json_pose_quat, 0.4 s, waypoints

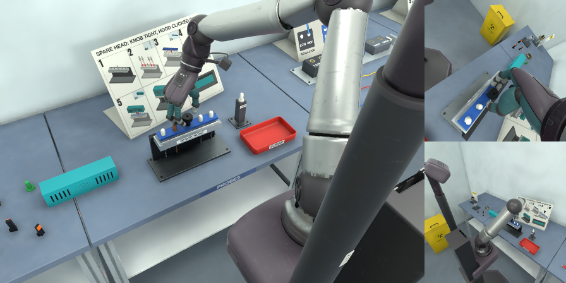R 499 80 1033, 4 -16 -99, -28 95 -16, 39, tips 15 20 124, 24 73 125, 6 74 125, -10 41 64, -22 40 57. Base. Camera -160 380 1657, 61 -35 -71, -49 -87 1
{"arm": {"position": [0.499, 0.080, 1.033], "rotation": [0.008, -0.141, 0.987, -0.080], "gripper": 0.039, "thumb": [0.015, 0.020, 0.124], "index": [0.024, 0.073, 0.125], "middle": [0.006, 0.074, 0.125], "ring": [-0.010, 0.041, 0.064], "little": [-0.022, 0.040, 0.057]}, "base": [0.000, 0.000, 0.000]}

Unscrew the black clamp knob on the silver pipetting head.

{"arm": {"position": [0.500, 0.080, 1.034], "rotation": [-0.030, 0.382, 0.921, -0.074], "gripper": 0.038, "middle": [0.006, 0.073, 0.125], "ring": [-0.010, 0.040, 0.066], "little": [-0.022, 0.040, 0.059]}}
